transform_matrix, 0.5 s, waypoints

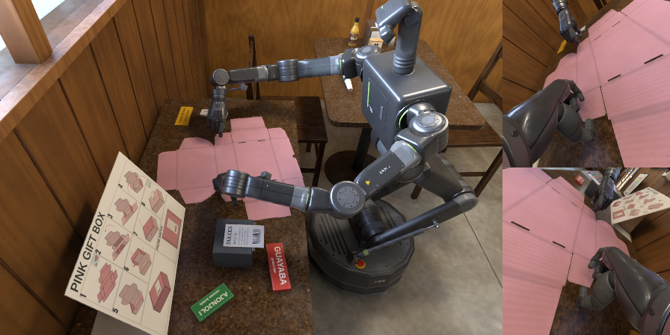R 648 -206 12, 2 9 -100, 21 97 9, 25, tips 16 19 106, 16 75 107, 6 44 74, -10 40 66, -21 39 60. L 648 143 12, 2 -9 -100, -21 97 -9, 25, tips 16 -19 106, 16 -75 108, 6 -43 75, -10 -40 66, -22 -39 60. Base. Camera 690 922 899, -10 -71 -70, -99 15 0
right matrix: -0.978 0.208 0.015 0.648 0.208 0.974 0.086 -0.206 0.003 0.087 -0.996 0.012; gripper: 0.025; thumb: 0.016 0.019 0.106; index: 0.016 0.075 0.107; middle: 0.006 0.044 0.074; ring: -0.010 0.040 0.066; little: -0.021 0.039 0.060
left matrix: -0.978 -0.209 0.019 0.648 -0.210 0.974 -0.087 0.143 0.000 -0.089 -0.996 0.012; gripper: 0.025; thumb: 0.016 -0.019 0.106; index: 0.016 -0.075 0.108; middle: 0.006 -0.043 0.075; ring: -0.010 -0.040 0.066; little: -0.022 -0.039 0.060
base: 0.000 0.000 0.000

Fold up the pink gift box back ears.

right matrix: -0.978 0.208 0.016 0.648 0.208 0.974 0.086 -0.206 0.003 0.087 -0.996 -0.004; gripper: 0.026; thumb: 0.016 0.019 0.107; index: 0.016 0.075 0.108; middle: 0.006 0.044 0.075; ring: -0.010 0.041 0.065; little: -0.022 0.039 0.060
left matrix: -0.978 -0.210 0.018 0.648 -0.210 0.974 -0.087 0.143 0.000 -0.089 -0.996 -0.003; gripper: 0.026; index: 0.017 -0.075 0.108
